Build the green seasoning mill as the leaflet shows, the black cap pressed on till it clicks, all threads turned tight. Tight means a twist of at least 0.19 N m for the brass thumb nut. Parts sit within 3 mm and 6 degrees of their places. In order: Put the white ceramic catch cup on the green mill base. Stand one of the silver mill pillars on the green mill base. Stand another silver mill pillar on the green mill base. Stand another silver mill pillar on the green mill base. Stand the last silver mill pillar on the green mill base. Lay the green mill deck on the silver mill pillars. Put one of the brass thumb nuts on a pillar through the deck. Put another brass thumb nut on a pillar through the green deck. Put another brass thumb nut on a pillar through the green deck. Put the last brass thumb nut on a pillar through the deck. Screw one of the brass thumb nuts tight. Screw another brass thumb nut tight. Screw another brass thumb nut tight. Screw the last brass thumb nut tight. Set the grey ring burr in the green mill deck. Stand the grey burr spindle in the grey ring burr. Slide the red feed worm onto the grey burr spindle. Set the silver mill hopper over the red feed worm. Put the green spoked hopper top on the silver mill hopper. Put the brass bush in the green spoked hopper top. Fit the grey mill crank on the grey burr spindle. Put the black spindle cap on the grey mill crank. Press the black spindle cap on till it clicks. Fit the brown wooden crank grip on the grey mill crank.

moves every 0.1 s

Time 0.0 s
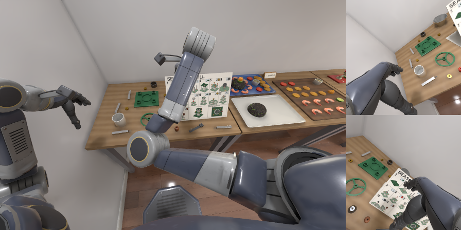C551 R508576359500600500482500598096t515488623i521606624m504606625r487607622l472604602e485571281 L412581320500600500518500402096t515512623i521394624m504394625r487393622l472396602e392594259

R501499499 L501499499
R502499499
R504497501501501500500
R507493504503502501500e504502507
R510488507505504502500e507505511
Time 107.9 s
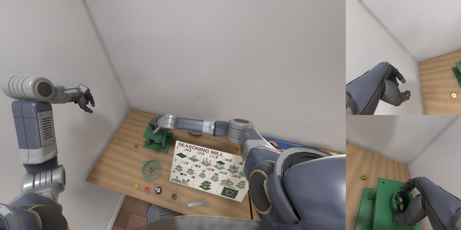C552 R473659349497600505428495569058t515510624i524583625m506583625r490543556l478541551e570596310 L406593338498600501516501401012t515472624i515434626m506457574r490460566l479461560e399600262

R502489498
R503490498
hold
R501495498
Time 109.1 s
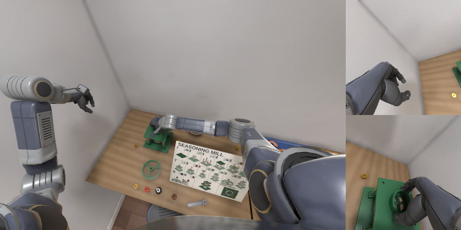C552 R474660349497600505428495569058t515510624i524583625m506583626r490543556l478541551e570596310 L406593338498600501516501401012t515472624i515434626m506457574r490460566l479461560e399600262

R501507498e497503499
R501503498e498501500
R501499498e498499501
Re499498502
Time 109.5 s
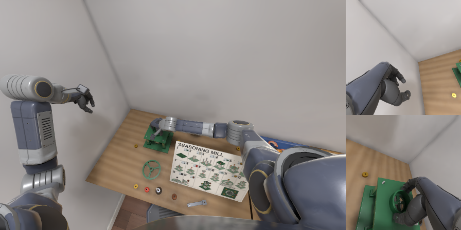C552 R474664348497600505428495569058t515510624i524583625m506583626r490543556l478541551e570597308 L406593338498600501516501401012t515472624i515434626m506457574r490460566l479461560e399600261

hold
hold
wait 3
R502496498
hold
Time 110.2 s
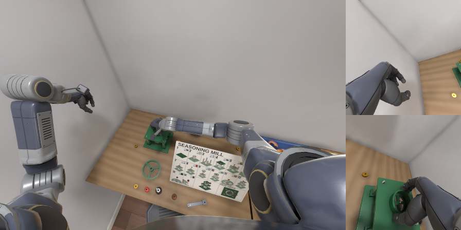C552 R474664349497600505428495569058t515510624i524583625m506583626r490543556l478541551e570597309 L406593338498600501516501401012t515472624i515434626m506457574r490460566l479461560e399600262

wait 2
R501499499t500516499i499493500m500492499
Rt501500500i500499500m500499500
Rt500499500i500502500m500502500
Rt500498500i500503500m500503500
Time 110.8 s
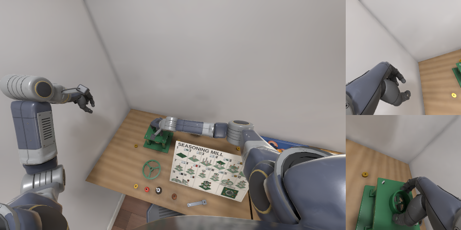C551 R474664349497600505428494569062t515507624i524584625m506585626r490543556l478541551e570597309 L406593338498600501516501401012t515472624i515434626m506457574r490460566l479461560e399600262

R502498498t500497500i500504500m500504500
R502495498t500492500i500507500m500507500r500499502l500499501
R502490499t500493500r501497503l501498505
R501486499t500496500r500498506l500499504
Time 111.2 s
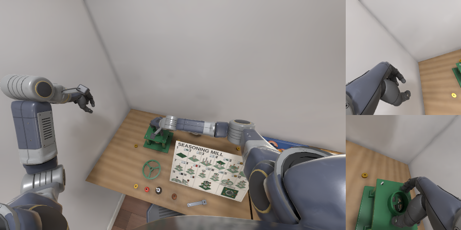C551 R474661349497600505428494569074t515501624i524591625m506591626r490541557l478540552e570597309 L406593338498600501516501401012t515472624i515434626m506457574r490460566l479461560e399600262

R501487499r500499504l500499503
R501490499t500501500r500500503l500499505
R501494498r500500502l501499504
Rt500501500r500500502l501500504
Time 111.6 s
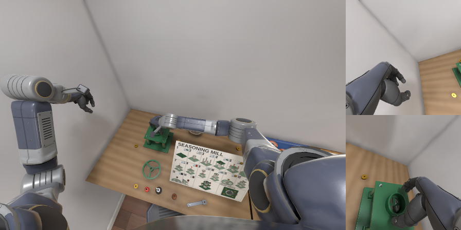C551 R474657349497600505428494569076t515501624i524592625m506592626r490540563l479539559e571595310 L406593338498600501516501401012t515472624i515434626m506457574r490460566l479461560e399600262

R501499499r500500502
Rr500500502
R502499499t500504500i500495500m500496499r500500503
R506497498t500512500i500487500m500488499r500500502
R513495497500501500500t500512500i500487500m500488500e510496499
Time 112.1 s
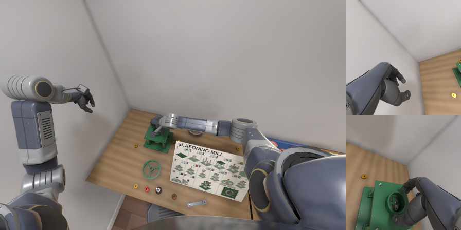C552 R476656349497600505428494569061t515508624i524583625m506585625r490540566l479539560e572595310 L406593338498600501516501401012t515472624i515434626m506457574r490460566l479461560e399600262

R523492496500502500500t500512500i500488500m500488500e519495496
R534488495500503500500t500510500i500495500m500495500
R542485494499504500500t500503500i500495500m500495500
R547484494499504500500t500502500m500496500
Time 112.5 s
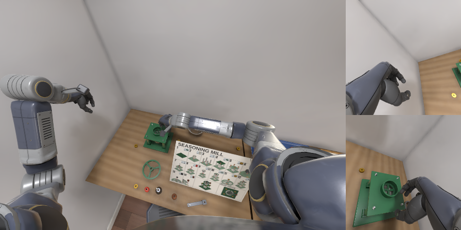C552 R491651347497600505432495573042t515518624i524575625m506576625r490540566l479539560e584593305 L406593338498600501516501401012t515472624i515434626m506457574r490460566l479461560e399600262

R548484493499504499500t500499500i499500500m500499500e539486482
R548484493499504499500t500508499i499497500m500497499r500500499l500500499e537482481
R547485494499504499500t500503500i500499500m500499500r499500500l500499500e536483477
R547486493499504500500t500507499i500496499m500496499r500500499l500500499e534482474
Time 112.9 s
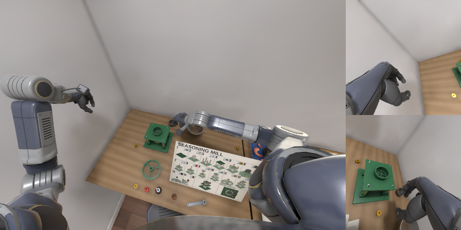C551 R509645345498600505436495577036t515522624i523572625m506573625r490540565l479539559e601588296 L406593338498600501516501401012t515472624i515434626m506457574r490460566l479461560e399600262

R547490493499504500500t500499500i501500500m500500501r500500501l500500501e532480473
R548493493499503499500i500501500
R548496493499503499500
R549498493499504500500
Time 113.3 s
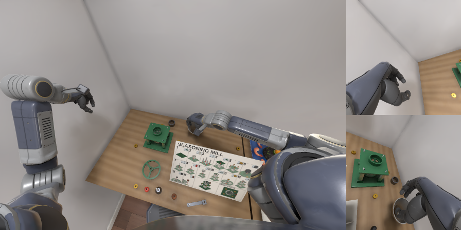C551 R533642343499600503441496580036t515521624i524573625m506573626r490540566l478539560e615579282 L406593338498600501516501401012t515472624i515434626m506457574r490460566l479461560e399600262

R550500493499504500500
R550500493500504500500e518471470
R550500493500504499500
R550499493499504499500
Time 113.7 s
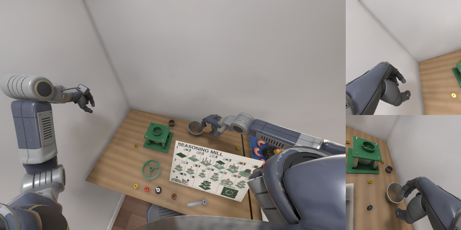C551 R555642340499600503446497584037t515521624i524573625m506573626r490540566l478539560e623567268 L406593338498600501516501401012t515472624i515434626m506457574r490460566l479461560e398600262

R549500493499504500500
R548502493499504500500
R546508494499504500500
R543514494500504500500
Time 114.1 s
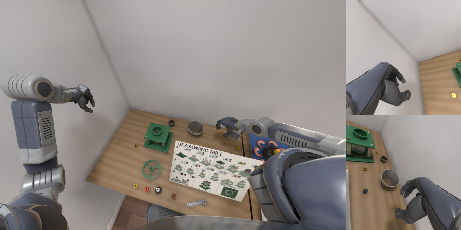C551 R576644338499600502451498587037t515521624i524573625m506573626r490540566l478539560e626553260 L406593338498600501516501401012t515472624i515434626m506457574r490460566l479461560e398600263

R539522494500504500500
R536529494499504500500
R536533494499504499500
R536534494500504499500
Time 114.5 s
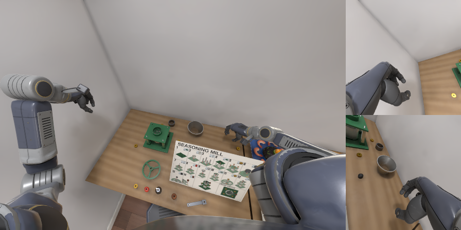C551 R592657336500600501457499590037t515521624i524573625m506573626r490540566l478539560e625563251 L406593338498600501516501401012t515472624i515434626m506457574r490460566l479461560e398600262

R536535495500504500500e491537486
R535535495500504500500e489536490
R536534495500504499500
R536534494499503499500
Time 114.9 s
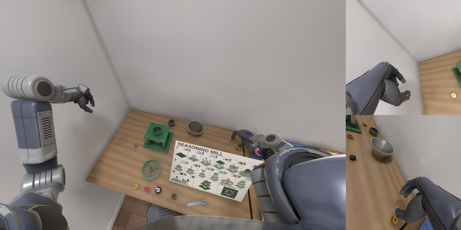C551 R606671335499600501462499593037t515521624i524573625m506573626r490540566l478539560e620580245 L406593338498600501516501401012t515472624i515434626m506457574r490460566l479461560e398600263

R532531495499503499500
R527526496500503499500
R519518497500502499500
R512511497
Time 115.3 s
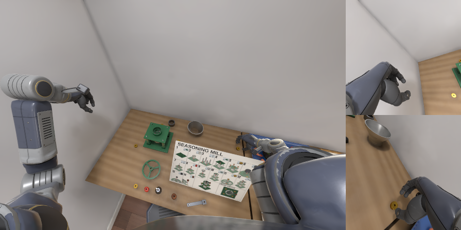C551 R619683333500600500466500594037t515521624i524573625m506573626r490540566l478539560e615591246 L406593338498600501516501401012t515472624i515434626m506457574r490460566l479461560e398600263

R505505498500501500500
hold
R500499499
hold
hold
